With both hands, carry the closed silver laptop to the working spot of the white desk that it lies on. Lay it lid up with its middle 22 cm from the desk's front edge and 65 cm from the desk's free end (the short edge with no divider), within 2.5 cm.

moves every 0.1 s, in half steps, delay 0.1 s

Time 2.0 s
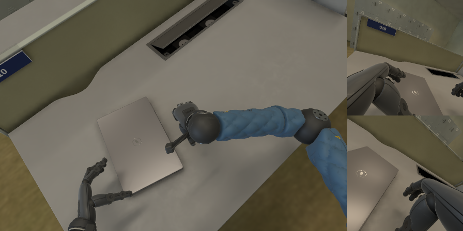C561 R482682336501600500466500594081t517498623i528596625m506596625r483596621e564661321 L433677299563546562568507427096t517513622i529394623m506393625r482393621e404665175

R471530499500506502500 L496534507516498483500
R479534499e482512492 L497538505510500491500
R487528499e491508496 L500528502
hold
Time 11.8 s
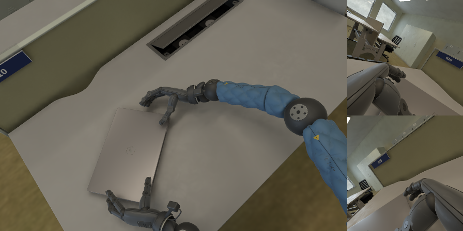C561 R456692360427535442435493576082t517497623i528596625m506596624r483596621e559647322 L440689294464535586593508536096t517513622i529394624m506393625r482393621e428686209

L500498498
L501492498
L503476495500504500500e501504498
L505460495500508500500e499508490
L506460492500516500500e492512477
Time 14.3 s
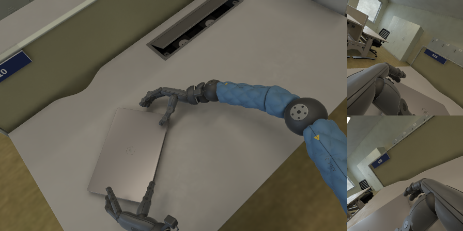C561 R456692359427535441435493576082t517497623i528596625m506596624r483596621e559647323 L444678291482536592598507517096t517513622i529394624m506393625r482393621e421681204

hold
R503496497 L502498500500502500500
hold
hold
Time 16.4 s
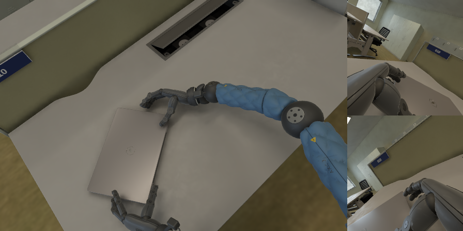C561 R456695360427535442435492576082t517497623i528596625m506596624r483596621e558650322 L445693291482536592598507516096t517513622i529394624m506393625r482393621e422685201

R501514498 L500524500e513524486
R501514498499500496500r500501500 L500514500e507514494
hold
hold
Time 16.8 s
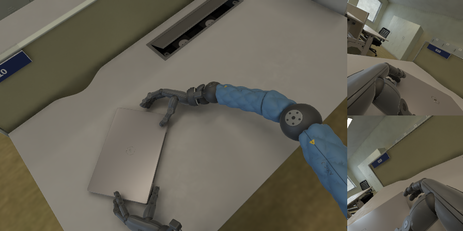C561 R456695360427535442435491576082t517497623i528596625m506596624r483595621e557651321 L445695291482535592598509516096t517513622i529394624m506393625r482393621e424688199

Rr500502500
R501510496 Le506512492
R503498495t499500500e500506492 L502496500e546554463
R503478495499500496500r500503500e500502484 L502476500e597586436
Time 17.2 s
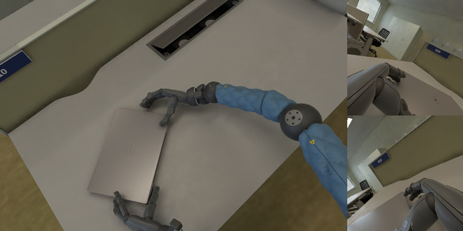C561 R456695360427536442435491576082t517497623i528596625m506596624r483596621e557652321 L444693292481535592598509517096t517513622i529394624m506393625r482392621e428693196

R503456495e494492477 L501456498503500495500e634578433
R502494491502500500500e497490503 L493488498502498501500
Re500478506
R500494494
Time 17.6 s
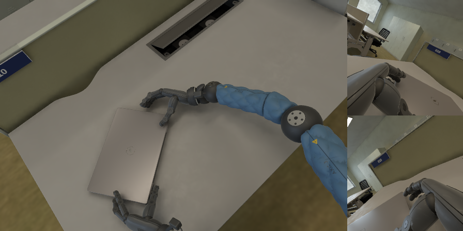C561 R456695360427536442436490576082t517498623i528596625m506596624r483597621e558652321 L444694292481535592598509517096t517513622i529394624m506393625r482393621e428694196

Rr500499500 L501494498500500500500
hold
R501494496498502500500 L495490495498504499500e498502490
R500490494498508500500 L478472487490512492500e484500469
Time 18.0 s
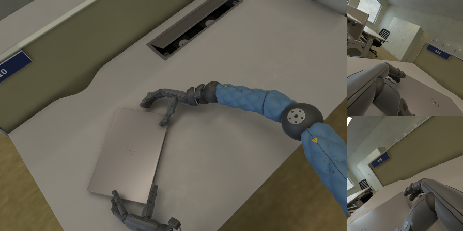C561 R456695360427536442436491576082t517498623i528596625m506596624r483597621e558651321 L443693291482536592598509516096t517513622i529394624m506393625r482393621e428694195

R500488492498514499500 L463456478484518487500e466484457
R500486492500514498500 L461452475484518487500e455466460
R500490492500512498500 L465458478487516489500
R500494492498508500500 L476470486490512492500
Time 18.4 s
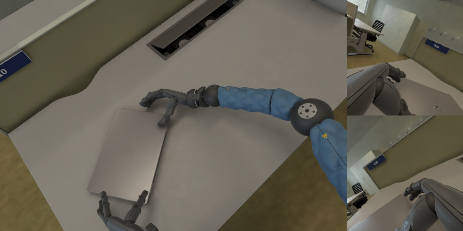C561 R455693359422536449443493582082t517498623i528596625m506596624r483596621e565649323 L436684287497547588600501502096t517513622i529394624m506393625r482393621e420688187

R500494494498506500500 L485480491495508495500
hold
hold
R501498498
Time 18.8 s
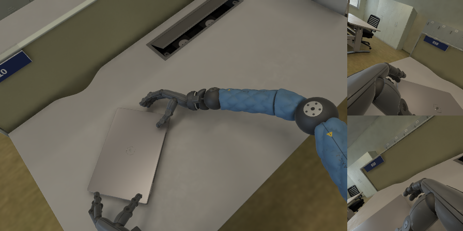C561 R455692358420536451446493584082t517498623i528596625m506596624r483596621e566649323 L434682286502549587600499499096t517513622i529394624m506393625r482393621e417686185

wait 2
R501498498
R501500498 L501500498
Re483502490 Le502490493
Re475498484 L500500498e507478488
R501496498e469496477 L500498498500500500500e510474483
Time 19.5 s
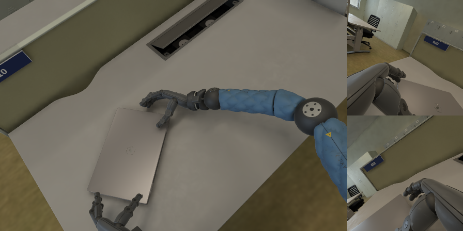C561 R455692359420535451446493584082t517498623i528596625m506596624r483596621e565648322 L434682286501549587600499499096t517513622i529394624m506393625r482393621e418684183

Re466500474 Le514474482
R501500498e466500472 Le514472484
Re465500470 L501498498e513474486
R501496496e468502473 Le510478489
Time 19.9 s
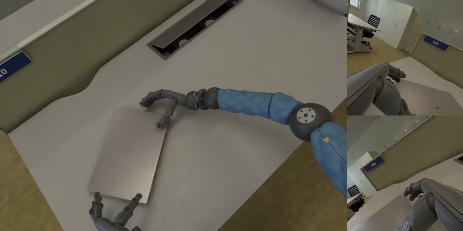C561 R455693359420536451446493584082t517498623i528596625m506596624r483596621e559647316 L434682286501549587600499499096t517513622i529394624m506393625r482393621e421678180

Re474504478 L501498498e507484494
Le504492499
hold
hold
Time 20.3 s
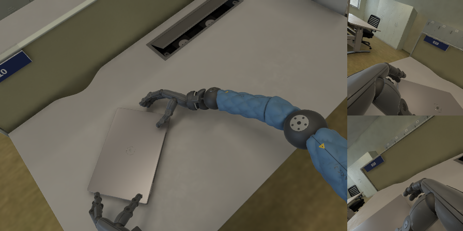C561 R455693359420536451446494584082t517498623i528596625m506596624r483596621e557647314 L434682286502549587600499499096t517513622i529394624m506393625r482393621e422676178

hold
hold
R503496495 L516508506502496501500
R502500493 L530524513507492504500
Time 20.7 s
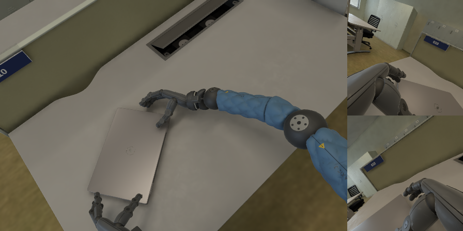C561 R455693359420536451446493584082t517498623i528596625m506596624r483596621e557647314 L435683287500549587600499500096t517513622i529394624m506393625r482393621e423677180

R502504493 L539534517510490508500
R502504493502500500500 L537538515510488508500
R500502494 L532536510512488507500e539528525
R500502494 L522530507512488507500
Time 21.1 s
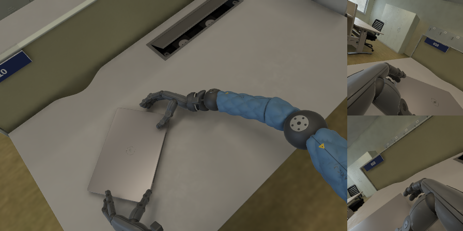C561 R455694358420536451446493584082t517498623i528596625m506596624r483596621e557648314 L443691290490541591600504509096t517513622i529394624m506393625r482393621e432684185

R500502494 L513524503510490506500
L508518500507492504500
R503502495500500500500 L502508500
hold
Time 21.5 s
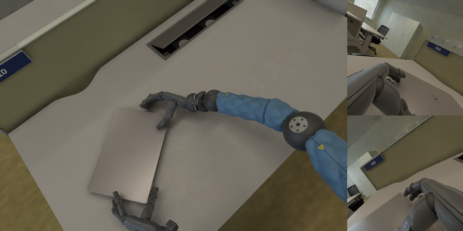C561 R455695358420536452446492584082t517498623i528596625m506596624r483597621e557648313 L444695291483536592599507515096t517513622i529394624m506393625r482393621e436687187

Rr500499500
hold
R500500494 L500500500
R501500489 L501500504r500501500
R500498484 L502498510
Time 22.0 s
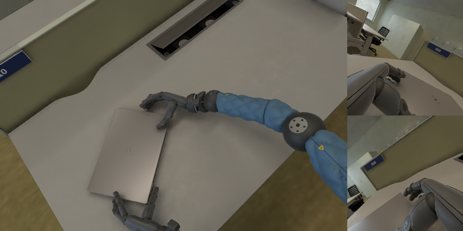C561 R454695357420536452446492584082t517498623i528596625m506596624r483597621e557648314 L444695292483536592599508515096t517513622i529394624m506393625r482392621e437688187

R497500480 L503500514
R496502478 L506500515
R497502480498498500500r500498500 L505500513501504498500
R497504480496496501500 L505500511503506497500r500504501e506504499
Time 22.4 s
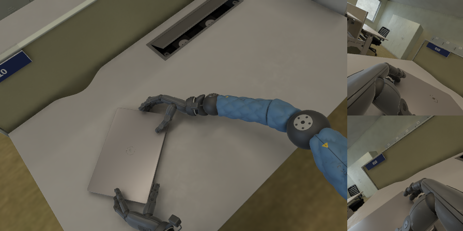C561 R453695354420535451445492583083t517498623i528596625m506598624r483597621e559648314 L445695294483536592599508515096t517513622i529394624m506393624r482389619e438688189

R495504481496494499500m500498500 L504500509503506497500e509508496
R495504479496494499500 L504498509503508497500r501507502e509508496
R492506475496494499500m500497500r500495501 L505498511r501509503
R491506473494492500500m500496501r501493502 L507498513503508497500r501511504
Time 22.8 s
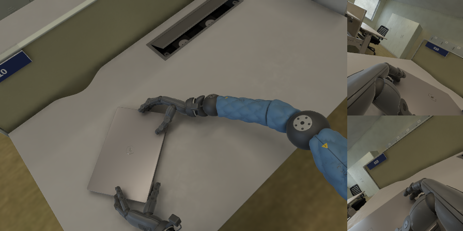C561 R453695353421535450444493583083t517498623i528596625m506599624r482602619e558648314 L445695295484535592599507514096t517513622i529394624m506392624r481387618e440689188

R491506471m500495501 L507498513505510497500r501512505
R490508469r501489503 L507496513r501514505
R490508468494492501500m500494501r501487503 L506496515m500503501r502517506
R490508468494490500500m500494500r501484503 L506496515505510497500r502519506
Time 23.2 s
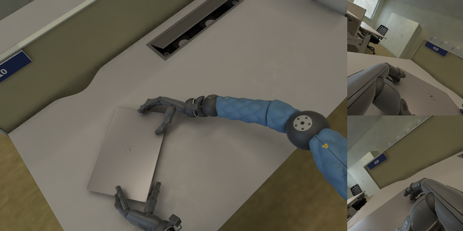C561 R453695353421534450444492583083t517497623i528596625m506598625r482605619e559648314 L446695295485535592599507514096t517513622i529394624m506392624r481385618e440689188

R487508466494490500500m500493500r502482503 L508496515r502520506
Rr502480503 Lr502522507
Rr502478503 Lm500503500r502524507
Rr502477503 Lr502525507
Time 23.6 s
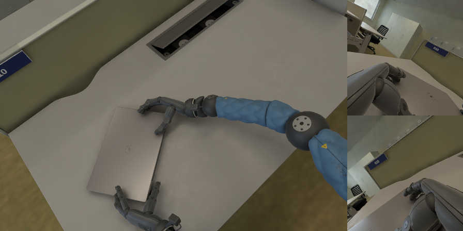C561 R453695353421534450444492583082t517497623i528596625m506596624r482604619e558648314 L445695295484535592599507514096t517513622i529394624m506394624r481387619e440690188

Rr502475503 Lr503526507
Rm500494500r502473503 Lr503527506
Rr503472502 Lr503528506
Rm500494501r503470502 L510498516505514497500r503529506
Rm500495501r503469502 Lr503530506
Rr503469501 Lr503531506
Rm500497500r503468501 Lm500500501r503532506
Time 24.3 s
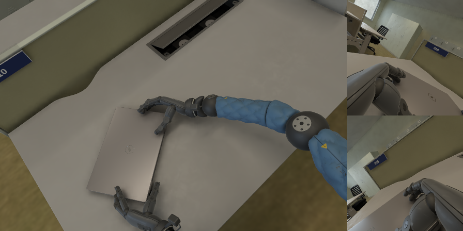C561 R453695353420534450445492583081t517497623i528596625m506594625r482602620e558648314 L445695295484535592599507514096t517513622i529394624m506395625r481388619e440689188

Rr503468500 Lm500499501r503533506
Rr503467500 Lr503534505
Rm500499500r503466500 Lm500498500r503535505
Rm500500501r503466500 L515496519505514497500r503536505
R488506460m500501500r503465500 L515494519m500497499r503536505
R488502460m500502500r503465500 L515492519m500497499r503537505
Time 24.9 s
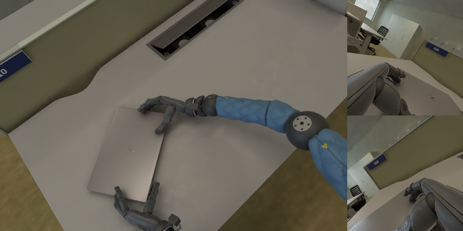C561 R453695354420535451445492583080t517497623i528596625m506592625r483600620e559648314 L445695295484535592599508515096t517513622i529394624m506393625r482390620e440690188

R486498460494488501500m500503500r503465499 L513486519506514499500m500497499
R486494460m500504500 L513482519m500499500
R485486458m500504500r503465499 L516476521r503535503
R485480458495488503500m500503500 L516470521510516499500m500501500
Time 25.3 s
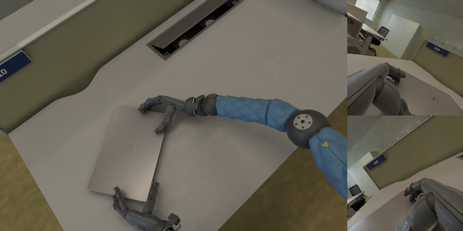C561 R454694354421536451445493583082t517497623i528596625m506596625r483599620e560647315 L445694294483536592599507515096t517513622i529394624m506392625r482394621e440690188

R483470457m500501500 L516462521
R482464455 L513458519
R482460455m500499500 L514454521509516502500
R482460455 L514454521r503531503e483482513
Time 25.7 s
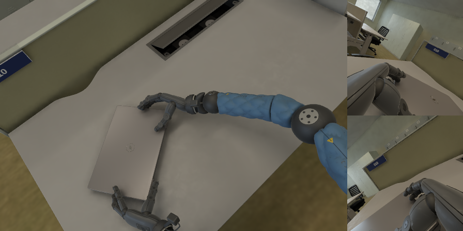C561 R454689354420536451446493584082t517497623i528596625m506596625r483599620e562644316 L445689294483536592599507515096t517513622i529394624m506393624r482395621e439689189

R480464455496486507500 L514458521r503530503e483482513
R480472455 L514466521
L514472521r503529503
R482484455
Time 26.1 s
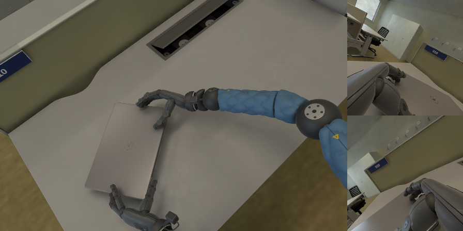C561 R454686354420535451446493584082t517497623i528596625m506596625r483599620e564641317 L445686294483536592599507515096t517513622i529394624m506393624r482395621e438687190

hold
Rr503465498 Lr503529503
R482490455
R491488457495488505500 L522482523509518502500
R504488460t499501501r503465498 L531482525509520502500r503528504
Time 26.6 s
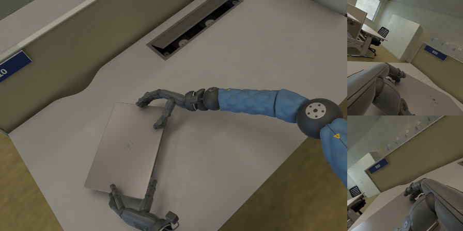C561 R454686354420535451446493584082t517497623i528596625m506596625r483599620e565641318 L445686294483536592599507515096t517513622i529394624m506393624r482394621e438687191

R515484463496490507500 L540482529509522502500
R524484463498492507500 L545482532509522502500
R533486467498494507500 L552480534509524502500e503492520
R540486469496494507500t499500499 L558480535509526502500r503530504e504490522
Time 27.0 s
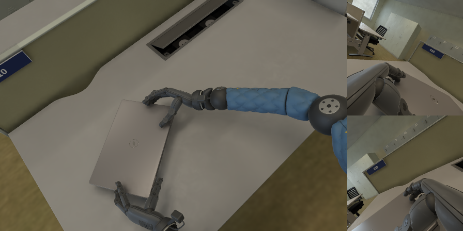C561 R464685356418536455450493586081t517498624i528596625m506596625r483599620e576640319 L452685297488536593599507511096t517513622i529394624m506393624r482392621e441688193

R548486471496496507500 L565480537509526504500e510492522
R555486473498498507500r503465499 L572482537509528502500e515494525
R564486475498498507500 L578482540509528502500r503531504e516494529
R566486477498498509500 L581482541509530502500r503531503
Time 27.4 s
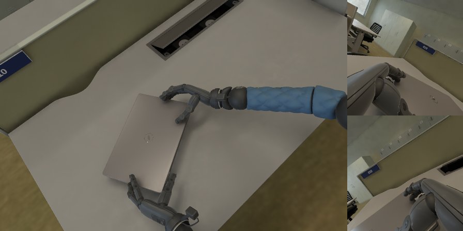C561 R478684358415536461456493589081t517498623i528596625m506596625r483599620e593641319 L462685300494536593600507504096t517513622i529394624m506393624r482392621e446688198

R567488479496500509500 L581482543509530502500
R567488479496500507500 L583484543508530500500e521492532
R565488479498500507500t499499500r503466499 L585484542508530500500e519490534
R565488479498500509500 L585482542509530502500e521488534
